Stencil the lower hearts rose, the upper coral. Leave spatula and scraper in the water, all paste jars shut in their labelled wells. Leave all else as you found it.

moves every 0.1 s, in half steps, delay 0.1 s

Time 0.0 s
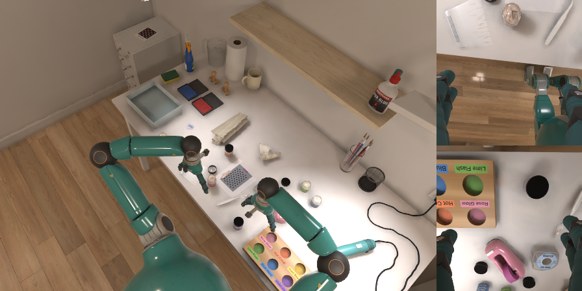C556 R547792364501600500432501573126t500425646i512574647m488574647e593744306 L483783399501600501568500427126t500575645i512426647m488426647e409730391

hold
R500496500e502504501 L500496500
R500484500e500512507 L500484500e498502513
R500468500e499508509 L500468500e498498520
R500456500501500498500e496496509 L500456500501500498500e499490519
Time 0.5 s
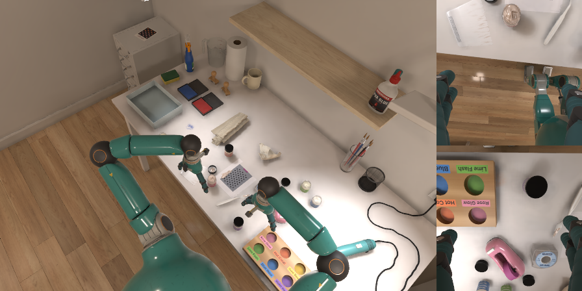C556 R547789364501600500432500573126t500425646i512574647m488574647e593745306 L483781399501600501568500427126t500575645i512426647m488426647e408729392

R498448499e493486507 L498450499e502484518
R498452499e494480505 L498452499e503482517
R500458500e493476503 L500458500e504480515
R502462501e494476501 L500462500e505478513
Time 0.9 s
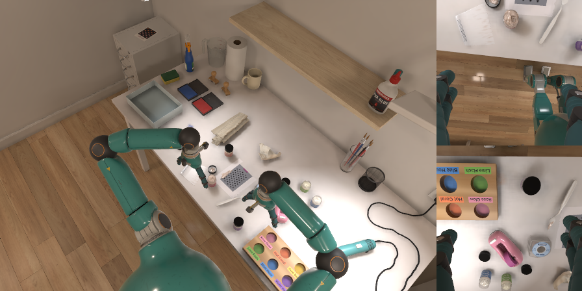C556 R546778364501600501432500573126t500425646i512574647m488574647e592743308 L483770399501600501568500427126t500575645i512426647m488426647e408726396

R500462500e494474501 L500462500e503474509
R500462500e493474500 L500462500e501468506
R500458500e493472500 L500460500e498458499
R500458500e491472499 L500458500e496444488
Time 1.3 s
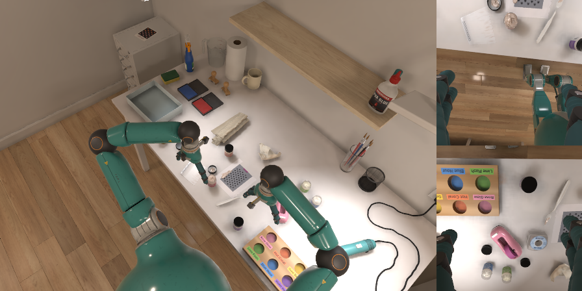C556 R546769364501600501432500573126t500425646i512574647m488574647e591737308 L483761399501600501568500427126t500575645i512426647m488426647e409721398

R500464500e491476499 L500462500e497440483
R500476500e491484499 L500472500e496442485
R502490501499500502500e493498500 L501488503e500456490
R502502501e497508501 L501500503499500502500e502480497
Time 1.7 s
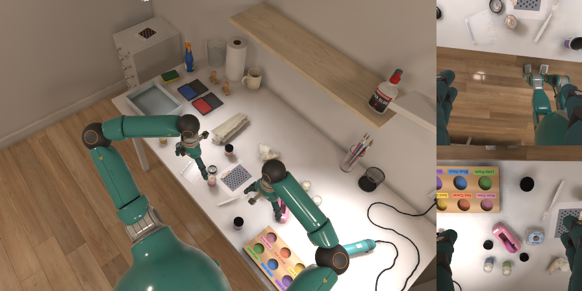C556 R546762364501600501432500573126t500425646i512574647m488574647e589732308 L483754399501600501568500427126t500575645i512426647m488426647e408708395

hold
hold
hold
Rt500501500i500499500m500499500 L501498498498496499500t500499500i500501500m500501500
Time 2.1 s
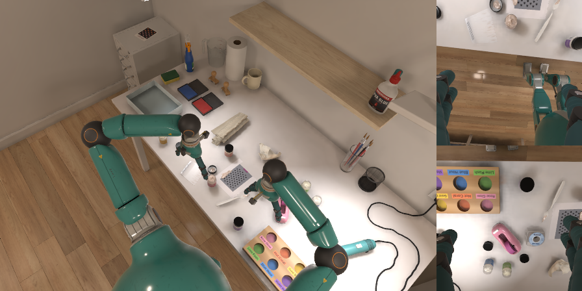C556 R547763364500600500432500573126t500425646i512574647m488574647e588733308 L483754399500600501568500427126t500575645i512426647m488426647e409706395

Rt500509500i500491500m500491500 L510502500491482496500t500491500i500509500m500509500
Rt500512500i500488500m500488500 L520504502480466494500t500488500i500512500m500512500
Rt500511500i500489500m500489500 L533506501467444492500t500489500i500511500m500511500
Rt500508499i500490499m500490499 L543508501456424489500t500492500i500511500m500511500
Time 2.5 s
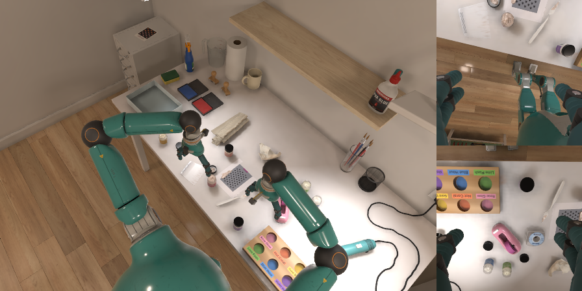C556 R547763364500600500432500573111t500435646i512563647m488563647e588733308 L486755399505599490580490441112t500565646i512436647m488436647e409705394

Rt500506500i500489500m500489500 L549508500450412488500t500493500i500511500m500511500
Rt500506500i500489500m500489500 L552510499444408490500t500494500i500511500m500511500
Rt500506500i500488500m500488500 L554512499436412497500t500494500i500511500m500511500
Rt500507500i500489500m500489500 L554512499429418505500t500494500i500511500m500511500
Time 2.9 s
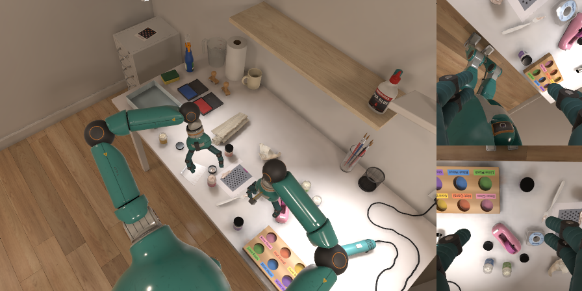C556 R546763364500600500432500573090t500443646i512551647m488551647e588733308 L497757398528588462596474510090t500556646i512449647m488449647e410706396

Rt500508500i500489500m500489500 L554512499423424513500t500493500i500511500m500511500
Rt500509500i500495500m500495500 L553512500418430517500t500492500i500509500m500509500
Rt500509500i500495500m500495500 L552510499418438521500t500491500i500505500m500505500e550486512
Rt500509500i500496500m500496500 L550510498418446524500t500491500i500503500m500503500e556492514
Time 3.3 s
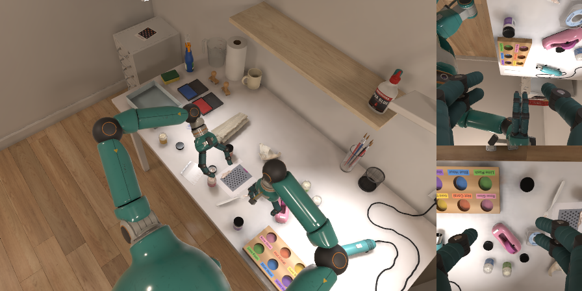C556 R547763364500600500432500573070t500453646i512540647m488540647e588733308 L510759397548561438574509566070t500548646i512461647m488461647e417706399

Rt500504500i500499500m500499500 L550512498420458525500t500491500e565500518
Rt500505499i500493499m500493499 L547512498420468525500t500497499i500506499m500506499
Rt500501500i500499500m500499500 L544510499419474527500i500501500m500501500
Rt500507499i500495499m500495499 L546512497418476528500t500498500e555540526
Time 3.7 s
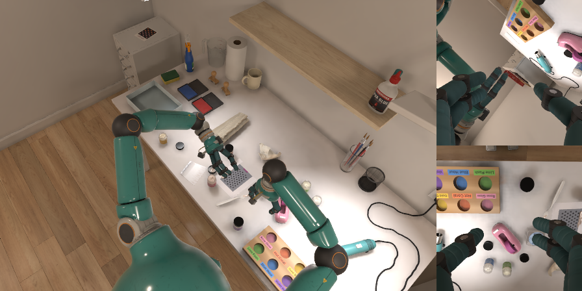C556 R547763364500600500432500573058t500460645i512535646m488535646e588733308 L521761397559530425547563562058t500540646i512465646m488465646e431705402

Rt500502500i500502500m500502500 L543510498424478526500e536548525
L530508499440484520500i500499500m500499500e522538517
L518504498463490511500t500499500e519518508
L508502498484494506500
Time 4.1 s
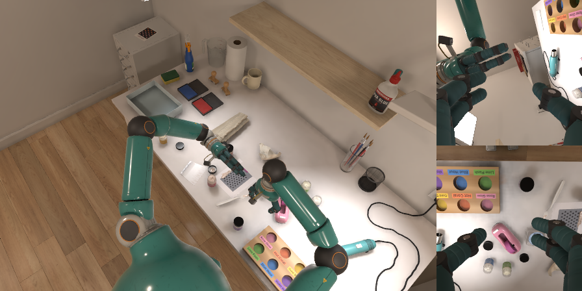C556 R547763364500600500432500573055t500463645i512535646m488535646e588733308 L529762396566504425528592529057t500538646i512464647m488464647e441714407

hold
hold
hold
B500502500
B501505500
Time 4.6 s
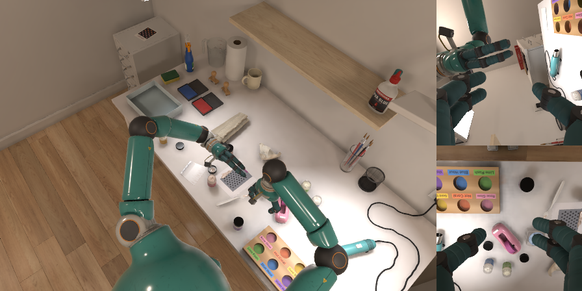C556 R547763364500600500432500573057t500463645i512536646m488536646e588733308 L530762396568500427524594523057t500538646i512464647m488464647e442714407

B502509499
R499500502 B503513498
B503517498
B504520498
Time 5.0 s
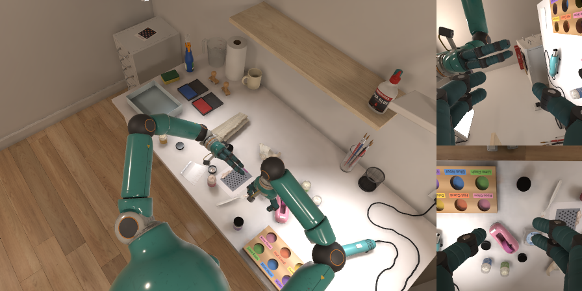C556 R545763367500600500432500573057t500463645i512536646m488536646e587733311 L528762399568501426525594523057t500538646i512464647m488464647e440714411

B504524498
B505527498
B505530498
B506532497
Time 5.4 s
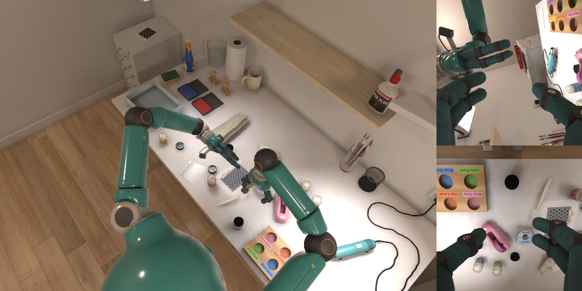C556 R540763375500600500433500574057t500463645i512536646m488536646e581733318 L523762407567501426525594523057t500538646i512464647m488464647e436714420

B507534496
B507535496
B507537497
B507538497
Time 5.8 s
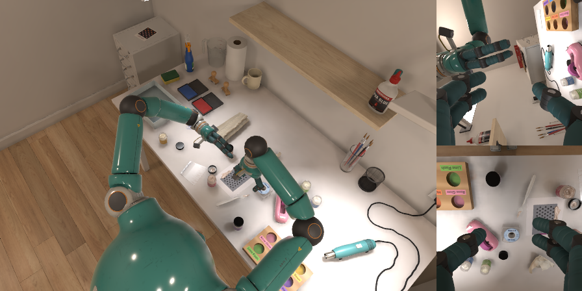C556 R534763385500600500433500574057t500463645i512536646m488536646e574733330 L518762418567501425525594523057t500538646i512464647m488464647e429714433

B507538497
B507538496
B507537496
B507536497
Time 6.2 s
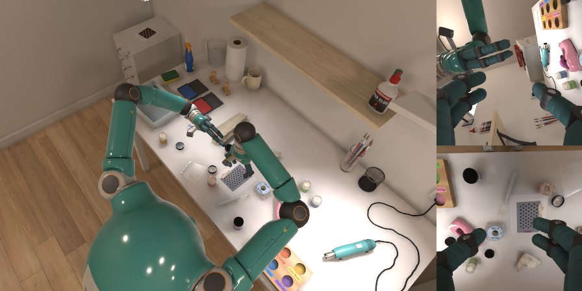C556 R525763401500600500434500575057t500463645i512536646m488536646e565733344 L509762433566501425525594523057t500538646i512464647m488464647e422714448

B507535497
B506533497
B506531497
B505528497
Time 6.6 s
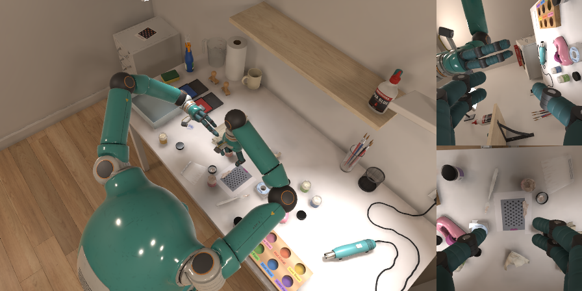C556 R519763412500600500435500576057t500463645i512536646m488536646e557733356 L503762445565501424525594522057t500538646i512464647m488464647e415714461

B505525498
B504522498
B503519498
B503515498
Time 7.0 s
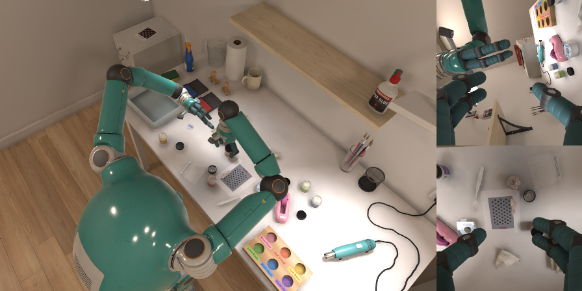C556 R513763422500600500435500576057t500463645i512536646m488536646e552733365 L498762455564501424526594522057t500538646i512464647m488464647e410714472

B502511499
B501508500
hold
hold
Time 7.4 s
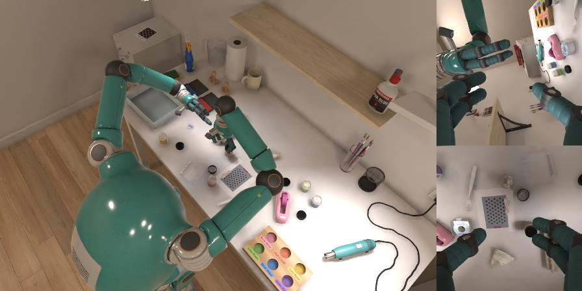C556 R510763428500600500436500577057t500463645i512536646m488536646e549733369 L495762461564501423526594522057t500538646i512464647m488464647e408714476

hold
L501500498
hold
hold
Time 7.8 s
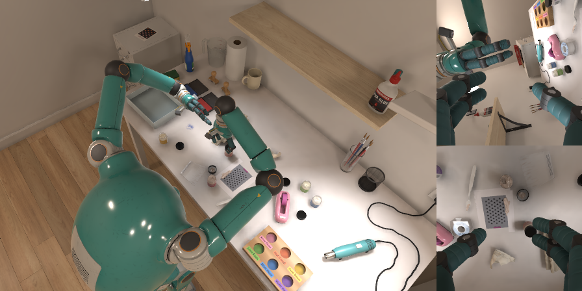C556 R510763427500600500436500576057t500463645i512536646m488536646e549733369 L495762460564501423526594522057t500538646i512464647m488464647e408714476

hold
hold
hold
R501500503503502499500
R503502509507504497500
